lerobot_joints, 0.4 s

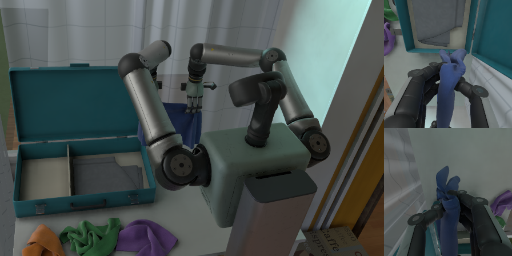R joints 121 2 -121 71 -73 39 -19, 605 -28 335, 0 0 -100, -100 9 0, 4, tips 0 -7 142, 23 8 145, 0 14 146, -23 9 145. L joints 125 15 -131 75 -69 41 -42, 632 161 340, -1 -1 -100, 99 -14 0, 5, tips 0 8 142, 23 -8 145, 0 -15 147, -23 -9 145. Torso joints 774. Base. Camera -734 599 1320, 73 -35 -59, -34 -93 13
{"right_j1.pos": 121.3, "right_j2.pos": 2.1, "right_j3.pos": -121.0, "right_j4.pos": 71.0, "right_j5.pos": -72.9, "right_j6.pos": 38.9, "right_j7.pos": -18.8, "right_grip.pos": 3, "right_thumb_x.pos": 0.0, "right_thumb_y.pos": -7.1, "right_thumb_z.pos": 142.1, "right_index_x.pos": 23.0, "right_index_y.pos": 7.8, "right_index_z.pos": 144.7, "right_middle_x.pos": 0.0, "right_middle_y.pos": 14.2, "right_middle_z.pos": 145.9, "right_ring_x.pos": -23.0, "right_ring_y.pos": 9.1, "right_ring_z.pos": 145.3, "left_j1.pos": 125.2, "left_j2.pos": 14.6, "left_j3.pos": -131.1, "left_j4.pos": 74.7, "left_j5.pos": -68.8, "left_j6.pos": 41.1, "left_j7.pos": -42.5, "left_grip.pos": 4, "left_thumb_x.pos": 0.0, "left_thumb_y.pos": 7.8, "left_thumb_z.pos": 142.5, "left_index_x.pos": 23.0, "left_index_y.pos": -7.9, "left_index_z.pos": 144.8, "left_middle_x.pos": 0.0, "left_middle_y.pos": -14.5, "left_middle_z.pos": 147.0, "left_ring_x.pos": -23.0, "left_ring_y.pos": -8.5, "left_ring_z.pos": 145.2, "t1.pos": 774.5, "forward.pos": 0.0, "left.pos": 0.0, "turn_left.pos": 0.0}

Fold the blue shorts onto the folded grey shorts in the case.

{"right_j1.pos": 124.5, "right_j2.pos": 0.8, "right_j3.pos": -124.1, "right_j4.pos": 70.6, "right_j5.pos": -71.0, "right_j6.pos": 43.2, "right_j7.pos": -18.2, "right_grip.pos": 0, "right_thumb_x.pos": 0.0, "right_thumb_y.pos": 12.6, "right_thumb_z.pos": 130.9, "right_index_x.pos": 23.0, "right_index_y.pos": -1.5, "right_index_z.pos": 140.8, "right_middle_x.pos": 0.0, "right_middle_y.pos": -0.9, "right_middle_z.pos": 139.9, "right_ring_x.pos": -23.0, "right_ring_y.pos": -2.4, "right_ring_z.pos": 140.3, "left_j1.pos": 126.8, "left_j2.pos": 13.6, "left_j3.pos": -131.4, "left_j4.pos": 73.3, "left_j5.pos": -70.2, "left_j6.pos": 43.3, "left_j7.pos": -43.8, "left_grip.pos": 0, "left_thumb_x.pos": 0.0, "left_thumb_y.pos": -13.0, "left_thumb_z.pos": 130.3, "left_index_x.pos": 23.0, "left_index_y.pos": 1.1, "left_index_z.pos": 140.4, "left_middle_x.pos": 0.0, "left_middle_y.pos": 1.7, "left_middle_z.pos": 140.1, "left_ring_x.pos": -23.0, "left_ring_y.pos": 1.9, "left_ring_z.pos": 139.9, "t1.pos": 775.3, "forward.pos": 0.0, "left.pos": 0.0, "turn_left.pos": 0.0}
